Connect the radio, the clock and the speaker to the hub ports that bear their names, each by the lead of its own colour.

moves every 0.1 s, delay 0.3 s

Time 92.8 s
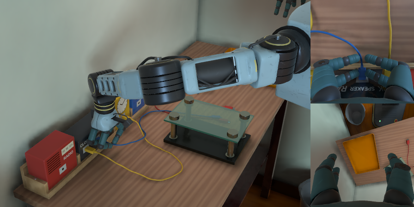C532 R626626634500600500430500429112t519434631i519566631m481566631r481434631e692598609 L464691506501600500449500414007t519512609i519488609m481487610r481513609e503605449

L497500501
L499500500t500506500i500494500m500517482r500483482
Lt500509500i500492500m500514483r500487483
Lm500513484r500488484
Lt500504500m500512485r500489485
Lm500511487r500490487
Lm500510489r500491489
L499496500m500509491r500491491
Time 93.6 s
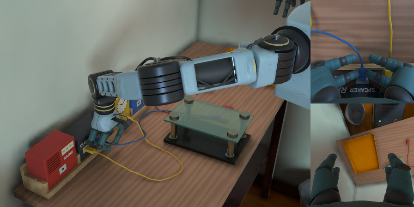C532 R625626634500600500430500429112t519434631i519566631m481566631r481434631e692598609 L464692506501600500449501414022t519520609i519481610m481487607r481513606e503605449

L501488499m500508492r500492493
L505478498m500507493r500493494
L513461496500503501500m500506494r500494495
L523449495499508500500t500504500i500495500m500495501r500505502
L530443496499519500500t500515509i500483510m500475517r500524517
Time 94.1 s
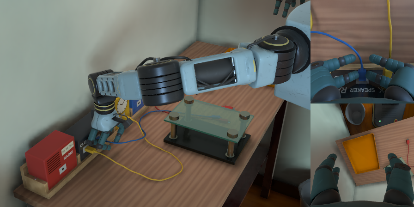C532 R625626634500600500430500429112t519434631i519566631m481566631r481434631e692598609 L464691506501600500448500414024t519520609i519480610m481486605r481514605e503604448

L534443501499528500500t500523519i500476521m500466529r500534529
L539452510498537500500t500528520i500473520m500463526r500537525
L544462520498542500500e500490503
L547476530497545500500i500488505m500485505r500515505e493488516
L549485536498545500500i500495501
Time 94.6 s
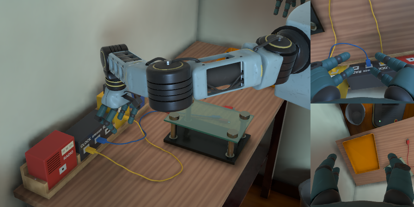C532 R625626634500600500430500429112t519434631i519566631m481566631r481434631e693598609 L474669505500600499431499428058t519538623i519463623m481468622r481532622e507601438

L549493540498545500500
L549497541498545500500i500499500m500499500r500501500
L548499542499545500500
L548500542499545501500
L548500543500545501500e492489549
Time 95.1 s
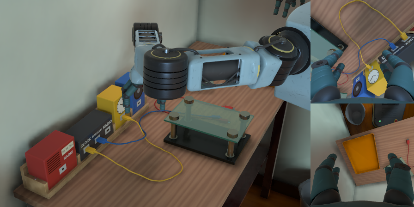C532 R625626634500600500430500429112t519434631i519566631m481566631r481434631e692598609 L493661519497600497401497484089t519553631i519448631m481447631r481553631e505597444

L548500543500545501500
L548500542500545501500
L547500542501545501500
L547500542501545501500
L547500542501545501500
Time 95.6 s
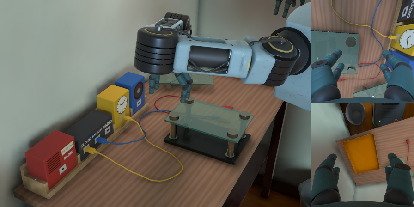C532 R625626634500600500430500429112t519434631i519566631m481566631r481434631e692598609 L513661538493600498413495548090t519553631i519447631m481447631r481553631e500592463

L547500542502545501500
L547502542502544500500
L546509541502543500500e516505549
L543519538502541500500e519508548
L534536530502534500500
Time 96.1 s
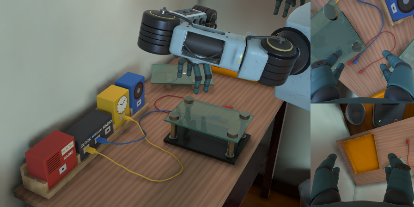C532 R625626634500600500430500429112t519434631i519566631m481566631r481434631e692598609 L532661556491600503461494592090t519553631i519447631m481447631r481553631e501591486

L523548520502525500500
L512548510502514500500
L504539503
L500523499
L500511499
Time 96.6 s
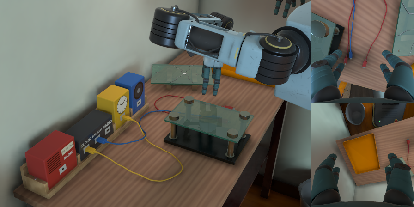C532 R626626635500600500430500429112t519434631i519566631m481566631r481434631e692598609 L547673571494600507511493599090t519553631i519447631m481447631r481553631e508595505

L500503499
hold
hold
hold
hold
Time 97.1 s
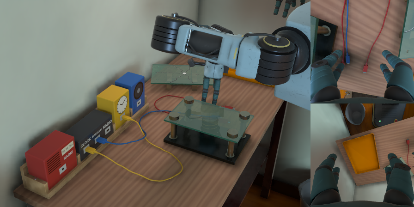C532 R626626634500600500430500429112t519434631i519566631m481566631r481434631e692598609 L548681571494599509514492599090t519553631i519447631m481447631r481553631e509601507

L499499498
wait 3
L501504497
L503509495
L505516493500500499500
L505520493
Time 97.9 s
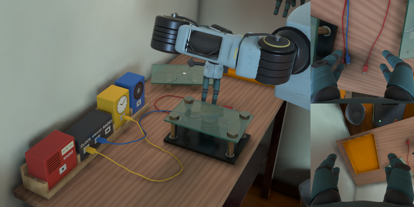C532 R625626634500600500430500429112t519434631i519566631m481566631r481434631e692598609 L547681571494599509514492599090t519553631i519447631m481447631r481553631e509601507

L503522494
L501521497
L500518498
L500514499
L501510501500500501500
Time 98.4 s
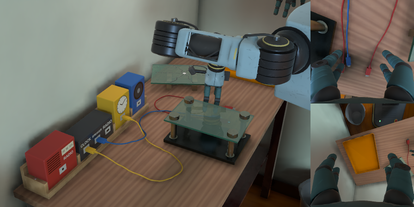C532 R625626634500600500430500429112t519434631i519566631m481566631r481434631e692598609 L549689569495599509514492599090t519553631i519447631m481447631r481553631e509604507

L502506504500500502500
L502503508
L502501511500501499500
L501503511499502492500
L502504510498505487500m500503500
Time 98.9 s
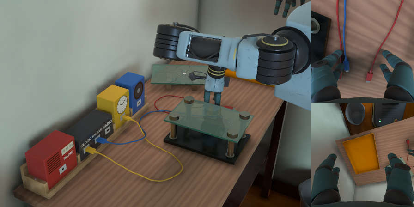C532 R625626634500600500430500429112t519434631i519566631m481566631r481434631e692598609 L549694570494599509514492599090t519553631i519447631m481446631r481553631e511608509

L504504508499511489500
L508502507500518494500m500505501
L511501506501523498500m500506501
L513501506501525500500
L513501504501524500500i500502500m500507502
